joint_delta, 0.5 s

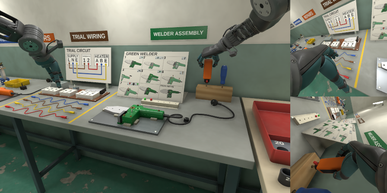R joints -39 24 25 104 -94 43 63, 342 -451 196, 54 -23 -81, 49 87 8, 47, tips 11 15 124, 25 76 125, 8 78 126, -10 43 57. L joints -55 62 -15 130 -29 -44 100, 223 300 195, 5 -14 -99, -97 -25 -1, 96, tips 15 12 123, 21 -106 124, 4 -106 125, -13 -107 122. Torso joints 638. Base. Camera -571 6 399, 93 -10 -36, -13 -99 -4

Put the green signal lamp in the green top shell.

R471497514537497501517521t504491501i499512500m499510500r500497508 B500500500
